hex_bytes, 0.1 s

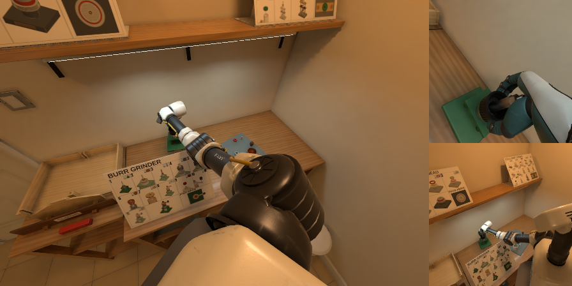R -262 622 666, 1 100 1, -67 0 74, 53, tips 15 12 124, 23 80 125, 6 80 125, -10 43 56, -22 42 51. Base. Head -55 49. Camera 772, 0 75 66, 100 0 0

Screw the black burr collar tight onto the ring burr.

7F87FB80D800800800988800800800800800800800800800800800800800800800800800800800800
